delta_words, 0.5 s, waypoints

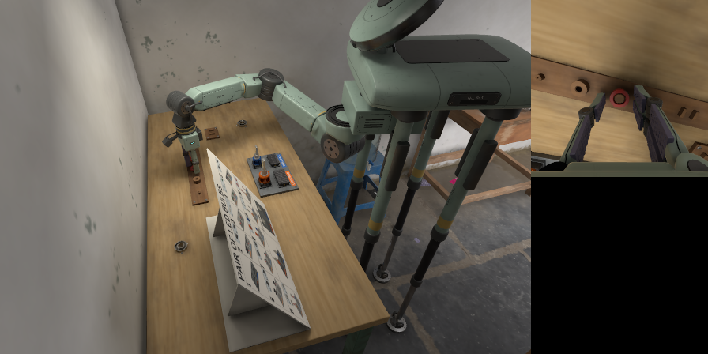R -282 741 936, 0 100 0, -50 0 87, 45. Base. Camera 1657, -2 65 76, 100 3 0

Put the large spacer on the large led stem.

R down 1 tipaway 0 close 19
